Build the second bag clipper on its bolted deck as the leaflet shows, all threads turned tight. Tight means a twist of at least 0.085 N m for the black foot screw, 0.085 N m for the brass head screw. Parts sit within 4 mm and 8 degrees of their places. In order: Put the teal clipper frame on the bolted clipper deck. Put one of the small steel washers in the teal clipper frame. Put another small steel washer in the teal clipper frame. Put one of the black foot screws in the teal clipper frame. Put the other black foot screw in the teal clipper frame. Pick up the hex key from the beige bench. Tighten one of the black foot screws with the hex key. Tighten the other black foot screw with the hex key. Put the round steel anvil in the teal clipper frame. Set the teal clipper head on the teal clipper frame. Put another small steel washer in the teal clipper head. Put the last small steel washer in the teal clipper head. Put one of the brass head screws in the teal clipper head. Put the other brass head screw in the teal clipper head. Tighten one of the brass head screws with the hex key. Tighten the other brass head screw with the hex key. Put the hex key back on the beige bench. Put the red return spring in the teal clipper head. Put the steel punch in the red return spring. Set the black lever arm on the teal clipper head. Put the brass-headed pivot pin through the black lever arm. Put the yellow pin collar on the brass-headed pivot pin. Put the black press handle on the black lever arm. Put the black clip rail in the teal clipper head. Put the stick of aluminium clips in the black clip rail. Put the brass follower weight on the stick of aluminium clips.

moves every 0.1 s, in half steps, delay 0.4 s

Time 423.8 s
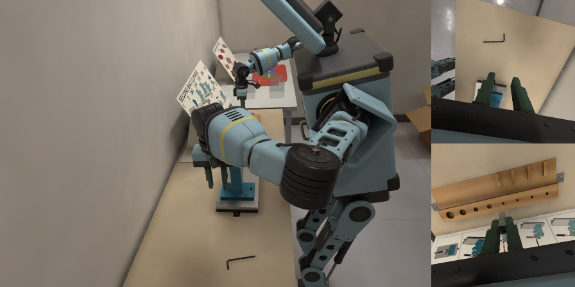C531 R520679629498600499484498401012e594608645 L487641428499600501401498515030e534591367

R479452401
R479452399
R479450399
R478450400e418468465
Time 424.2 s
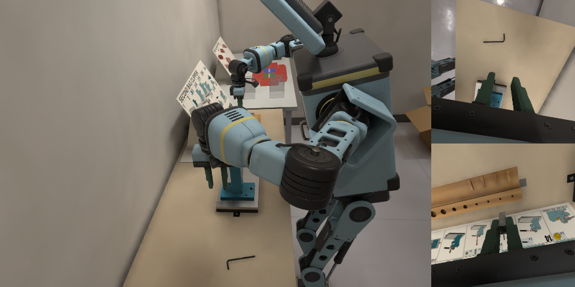C531 R516670610498600499484499401012e583605644 L487641428499600501401498515030e534591367

R478450400e419464461
R479450399e416466451
R481454400e418468445
R478450400e425464440
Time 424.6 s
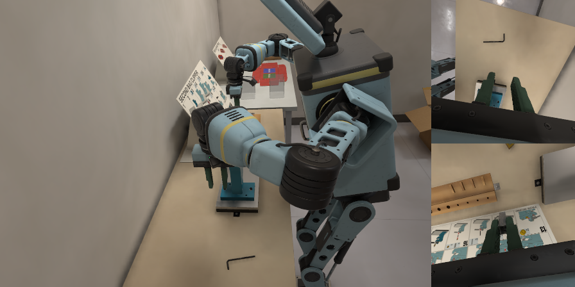C531 R511657586499600500484500401012e566601639 L487641428498600501401498515030e534591367

R478450400e426464432
R479450399e431464425
R481450400e438464420
R479448401e446462416
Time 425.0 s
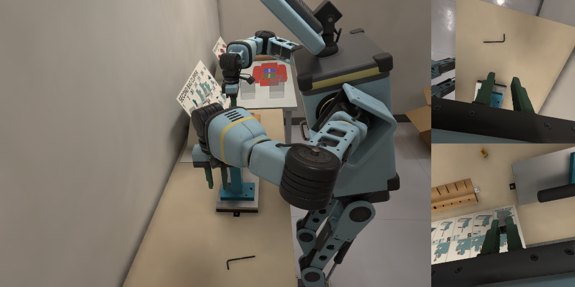C531 R507647564499600500484500401012e548594629 L487641428499600501401498515030e534591367

R479452401
R478452400
R480456404
R483464414500502500500
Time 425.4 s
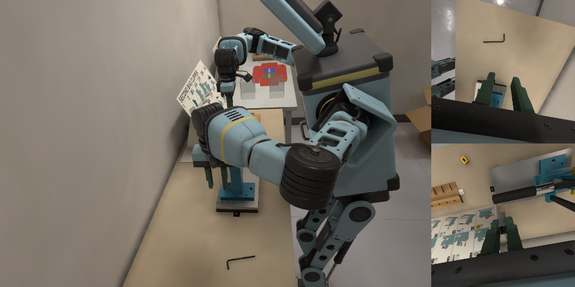C531 R503637545500600500484500401012e533586613 L487641428499600501401498515030e534591367

R490494444
R494522475
R498524496
hold
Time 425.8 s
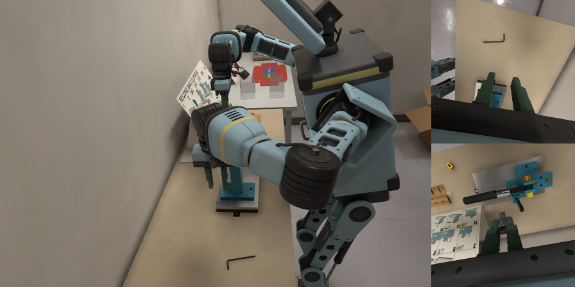C531 R499626524500600500484500401012e524579593 L487641428499600501401498515030e534591367

hold
hold
R500508500
R499514502500498500500
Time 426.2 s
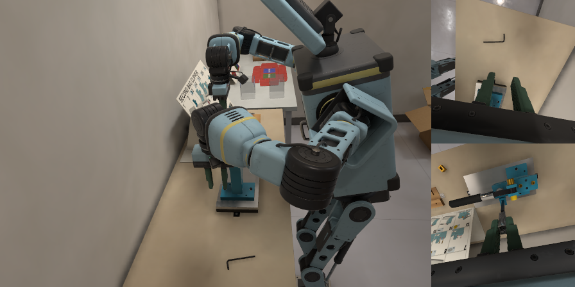C531 R497626513500600500483500401012e521579586 L487641428499600501401498515030e534591367

R499516502
R500516500
R501514498
R500510500
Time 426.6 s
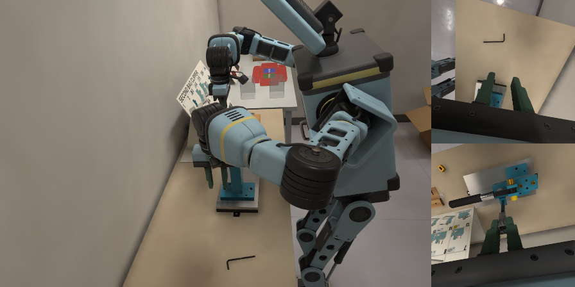C531 R497627514500600500483500401012e521579586 L487641428498600501401498515030e534591367

hold
R500502500
hold
hold
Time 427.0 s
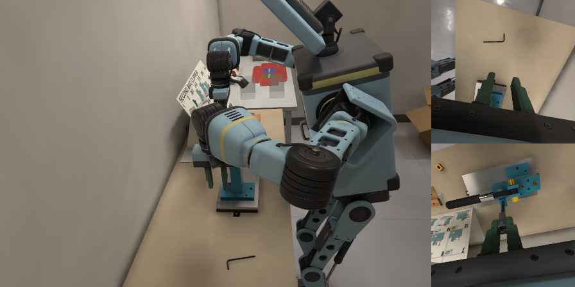C531 R497631514500600500484500401012e521581586 L487641428498600501401498515030e534591367

R500514500
R500530500
R500544500
R500552500
R500556500
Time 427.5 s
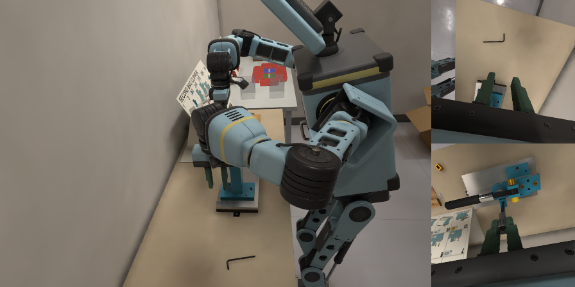C531 R497631514500600500484500401012e521581586 L487641428498600501401498515030e534591367

R500556500
R500552500
R500546500
R500530500
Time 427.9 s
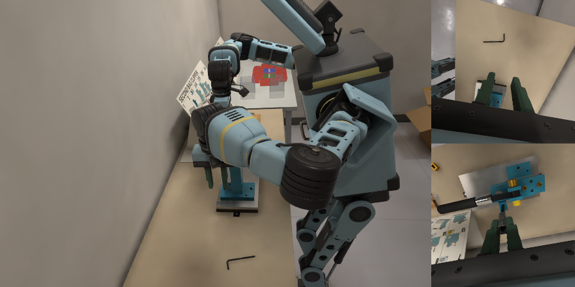C531 R497640514500600500484500401012e519586587 L487641428498600501401498515030e534591367

R500516500
R500506500
hold
hold
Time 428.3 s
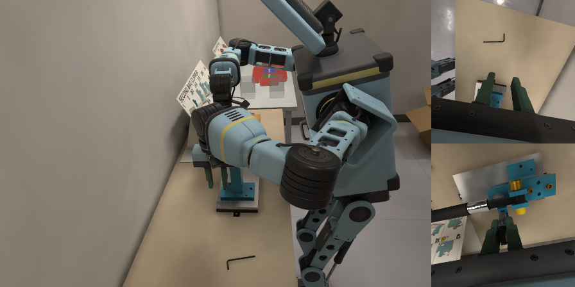C531 R496651514500600500484500401012e518592587 L487641428498600501401498515030e534591367

R500502500500500500510
hold
hold
hold
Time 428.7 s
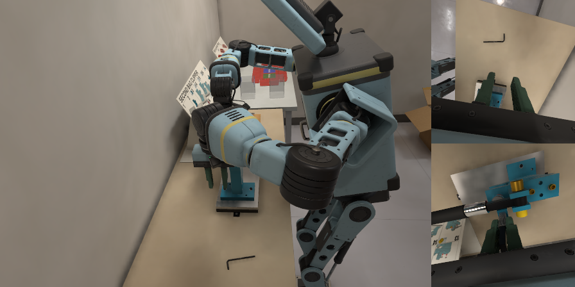C531 R496653514499600500484500401012e518593587 L487641428498600501401498515030e534591367

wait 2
R500478500e503482500
R500454500e507470500
R500432500e508462499
R503422502
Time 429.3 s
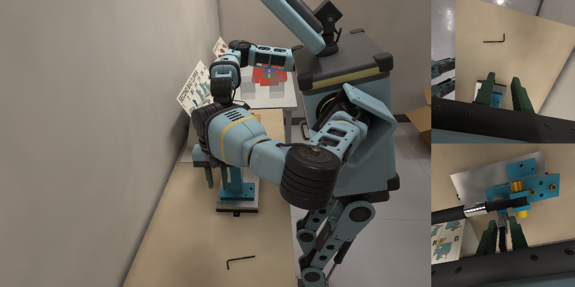C531 R496653514499600500484500401022e518593587 L487641428498600501401498515030e534591367

R512422511500498497500
R522432524501496496500
R544476548502490491500
R563522566502484487518
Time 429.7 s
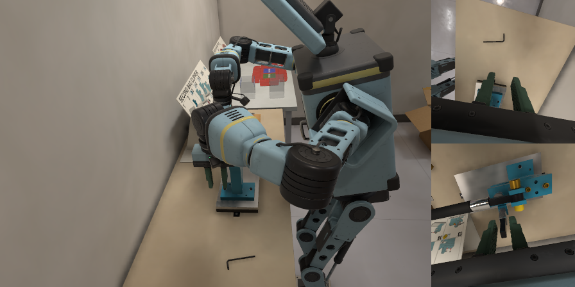C531 R496644514499600500484500401022e519587587 L487641428498600501401498515030e535591367

R568548572504482485500
R568558572504482485500
R567560571502482487500
R567560571502484487500
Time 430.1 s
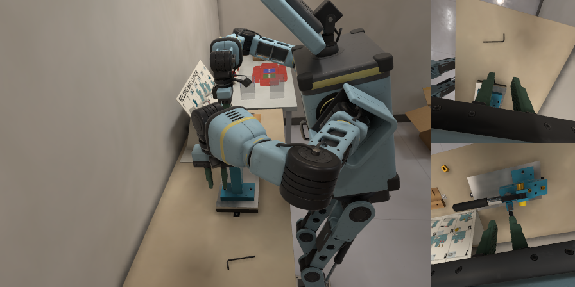C531 R502632519502600500488501401022e523582592 L487641428498600501401498515030e535591367

R567560571502484487500e540532560
R568560569501484486500
R568560569501484486500
R567560571501484486500
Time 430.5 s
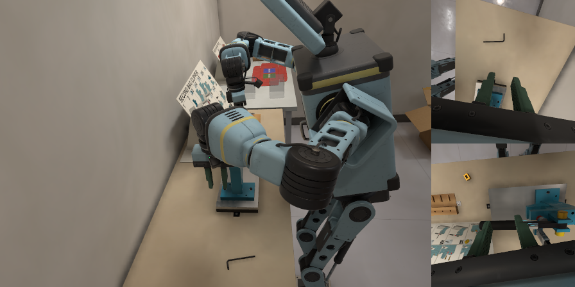C531 R515642533511599503500503400040e528590607 L487641428499600501401498515030e534591367

R564562568500484487500
R562568564498484486500
R553574556500486487500
R542578544500488490500
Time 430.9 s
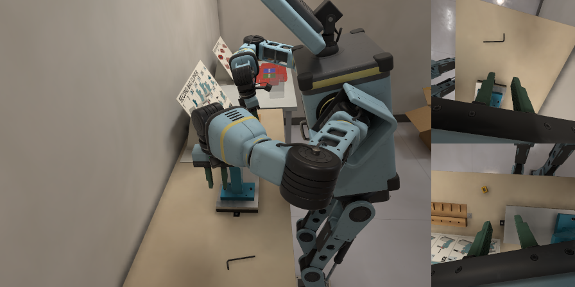C531 R531657550521597506514503401040e538598621 L487641428498600501401498515030e535591367

R530582530500492493500e525536514
R520582520e514534505
R509582512e506536499
R504582505e499540494
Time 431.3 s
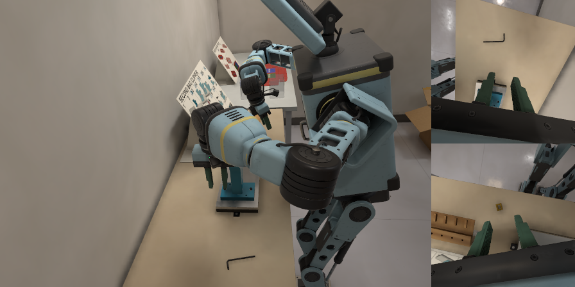C531 R544672564530595508525501403040e550607631 L487641428498600501401498515030e535591367

R502570501e494534491
R500556500e495526494
R500530500
R500510500
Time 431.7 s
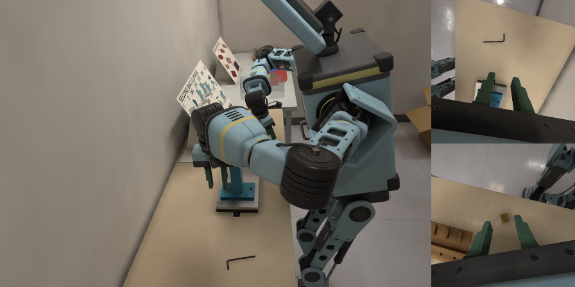C531 R548687569533594510529500404040e554616633 L487641428498600501401498515030e535591367

hold
hold
hold
hold
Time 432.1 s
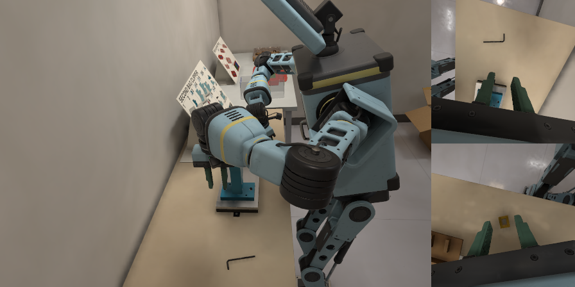C531 R549701569533594510529500404040e553622631 L487641428498600501401498515030e534591367

R498498499
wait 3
R502520501500502500500
R500540503500504500500
R500540503
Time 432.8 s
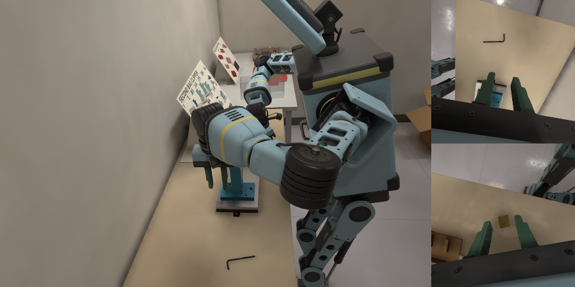C531 R548701569533594510528500404040e553621631 L487641428498600501401498515030e535591367

R500528500
R500514500
R500504500
R500500500
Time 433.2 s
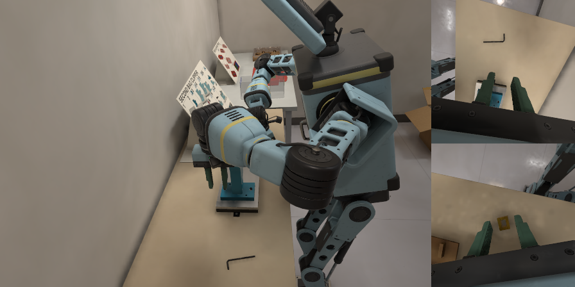C531 R548706569533594509527500404040e553624631 L487641428498600501401498515030e535591367

R500500500500500500460
hold
hold
hold
hold
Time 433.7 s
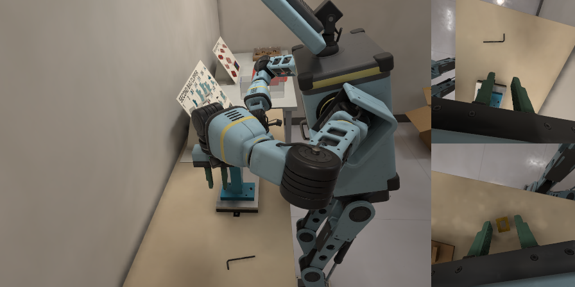C531 R548709569533594509527500404040e553626630 L487641428498600501401498515030e535591367

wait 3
R500478500
R500454500
R500434500
R500424500500500500500e506458512
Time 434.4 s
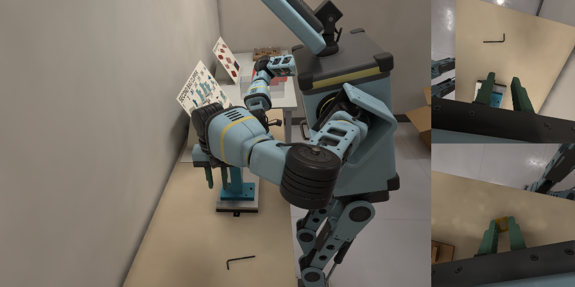C531 R548709569533594509527500404018e552626630 L487641428498600501401498515030e535591367

R497418500
R492416501500498500500
R482414504496486502500
R472412504490470503500
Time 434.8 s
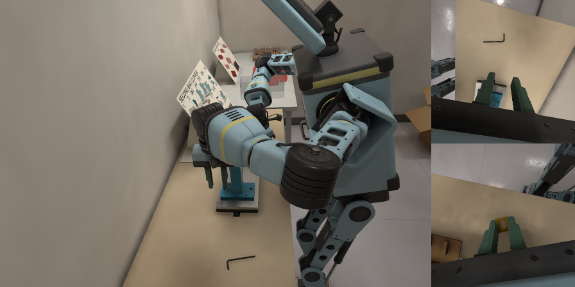C531 R548701569533594509527500404018e554622632 L487641428498600501401498515030e535591367

R458410506485454506500
R447408507484442508500e505450504
R440410510486438509500e502450501
R436410509486436509500e501456498
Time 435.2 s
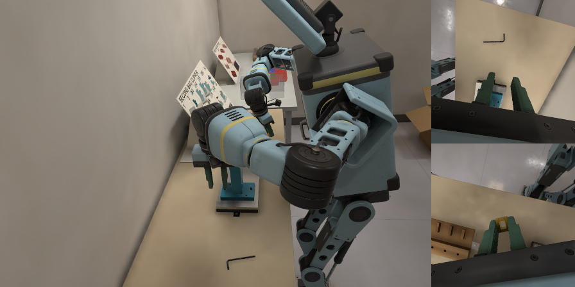C531 R547682569531595509531499405018e556612634 L487641428499600501401498515030e535591367

R438410508487436510500e499462494
R438408508489436512500e499462494
R438412508492436511500
R437410507494436511500
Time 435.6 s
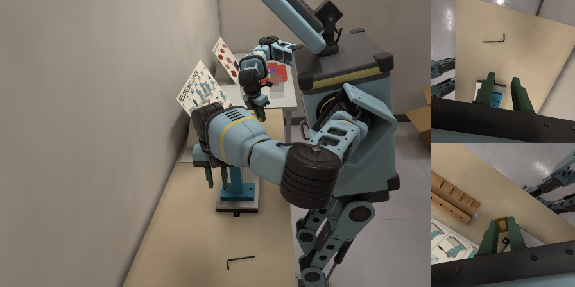C531 R536663571521597509566492425018e557602635 L487641428498600501401498515030e534591367

R435412496496430512500
R435416480498424513500
R442432451500420513500e453466462
R451452422505418514500e442468451
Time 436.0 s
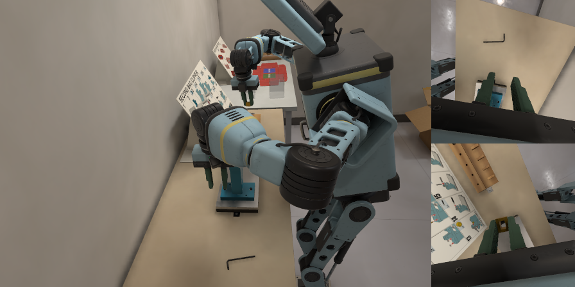C531 R524646572511599508591493459018e557594634 L487641428499600501401498515030e534591367

R463476404506422515500e436476442
R471490395506430512500e436482436
R478500393507436510500e434486428
R480500391509438512500e438486423
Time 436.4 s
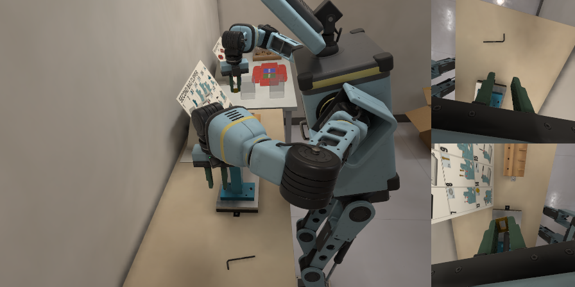C531 R511627570497600507599502512018e550587628 L487641428498600501401498515030e534591367

R478498390510438513500e443486416
R478498393513438512500e450486414
R480504397516438512500e457490415
R480512407516442512500e463496419
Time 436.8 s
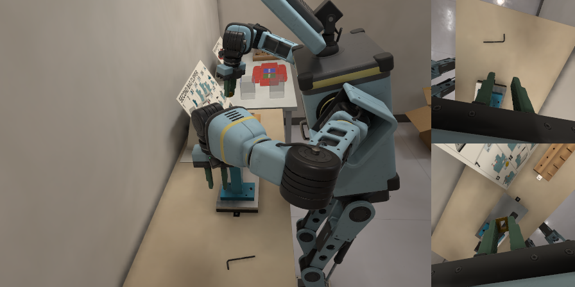C531 R503622549484598507577508563018e536583614 L487641428499600501401499515030e534591367

R487530435511462508500e474508445
R493548467505484504500e482520474
R497548488
R500542500
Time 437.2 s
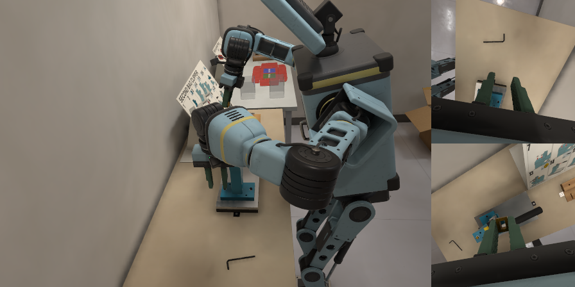C531 R498622523471595506534504594018e525580595 L487641428498600501401498515030e534591367

R502522501
hold
R500502500500500500500
R500500500
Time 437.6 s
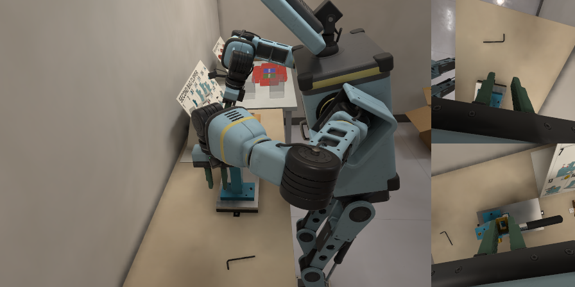C531 R496631514466594506517500599018e520583587 L487641428499600501401498515030e534591367

hold
R500504500
R500512500
R500518500500498500500
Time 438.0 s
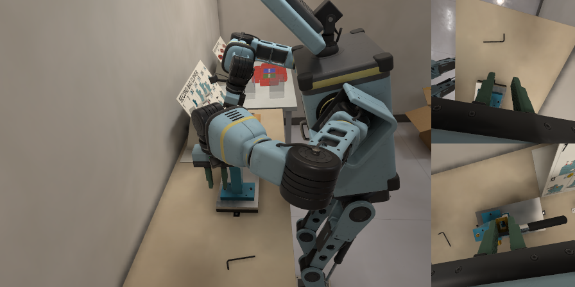C531 R496634514466594506517500599018e520584587 L487641428498600501401498515030e534591367

R498518499
R500514500
R500508500
R500504500
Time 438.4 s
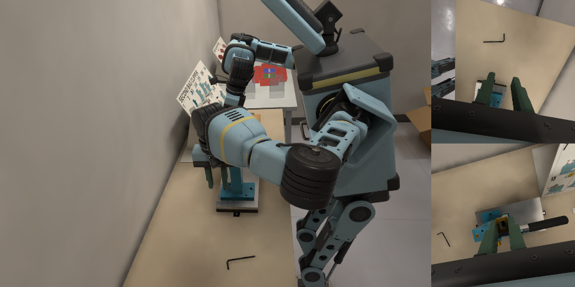C531 R496635514466594506517500599018e520585587 L487641428498600501401498515030e534591367

hold
hold
hold
R500512500
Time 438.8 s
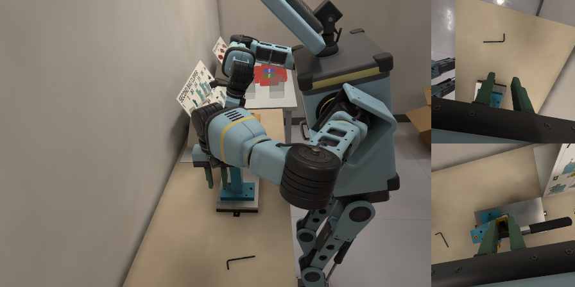C531 R496638514466594505516500599018e519587587 L487641428498600501401498515030e534591367

R500526500
R500536500
R500538500
R500528500
R500514500
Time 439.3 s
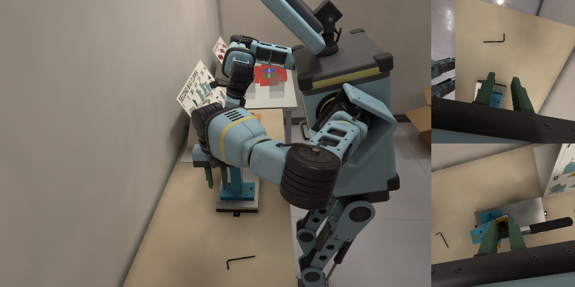C531 R496638514466594505516500599018e519587587 L487641428498600501401498515030e534591367

R500504500
hold
hold
R500502500500500500510
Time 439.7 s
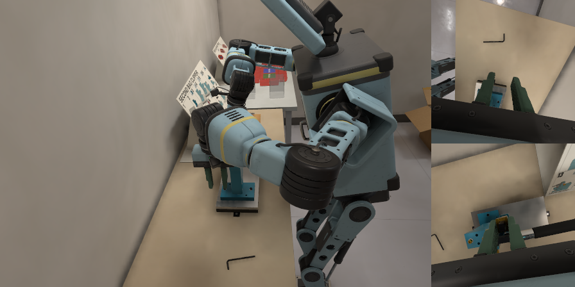C531 R496646514466594505516500599018e518592587 L487641428499600501401498515030e534591367

hold
R500502500
hold
hold
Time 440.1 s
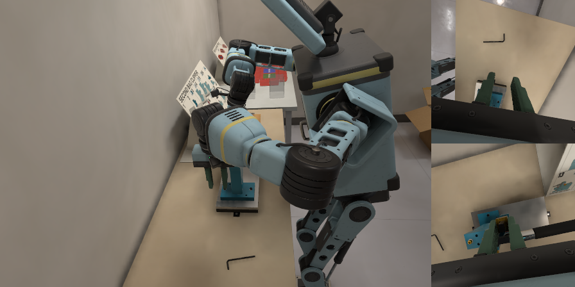C531 R496647514466594505516500599018e518592587 L487641428498600501401498515030e534591367

hold
R500484500
R500464500
R500448500
R502444504498502499500
R507448518497512498500
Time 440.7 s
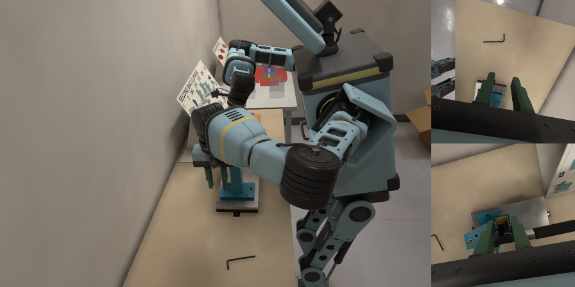C531 R496647514466594505516500599028e518592587 L487641428498600501401498515030e534591367

R514460538491524496500
R521488569485542494500
R526518595480560490532
R526538605480568487500e549532598
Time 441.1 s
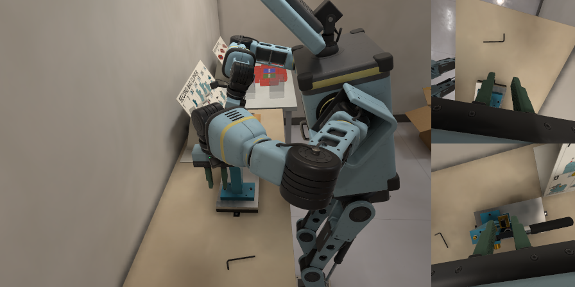C531 R496637514466594505516501599028e519587588 L487641428498600501401498515030e534591367

R523546603480568487500e557534596
R524548601482568487500
R524550601485570486500
R521546601488570486500
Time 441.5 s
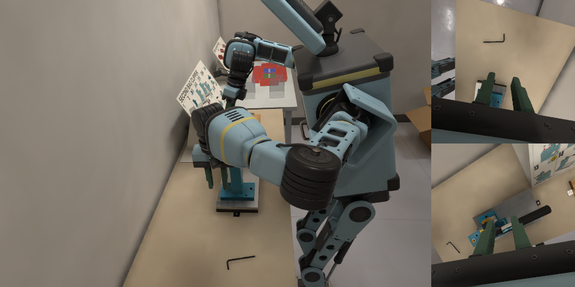C531 R500634527472596504545509589033e525588601 L487641428499600501401498515030e535591367

R521548601489568484500
R521550601491568486500
R521548599494568485500e578522549
R517538581497556488500
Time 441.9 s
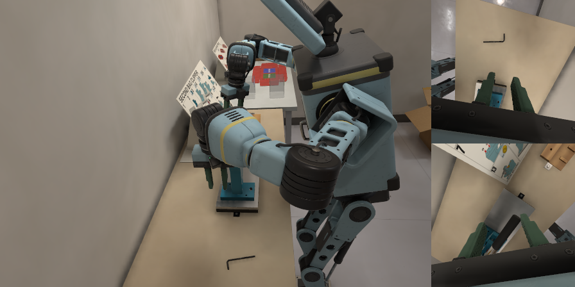C531 R505643547482598502580513559060e539596621 L487641428499600501401498515030e535591367

R511526558499542492500
R507516530499522494500
R502504511
hold
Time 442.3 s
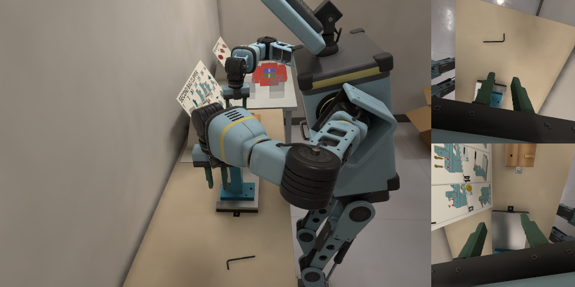C531 R510655571495600500600505503060e556603634 L487641428498600501401498515030e535591367

hold
hold
hold
hold
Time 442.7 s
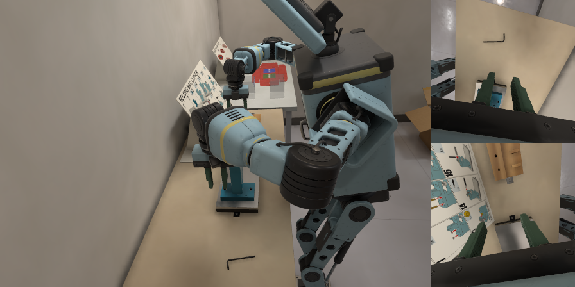C531 R511658579500600499599500484060e562604637 L487641428499600501401498515030e535590367

hold
hold
hold
hold
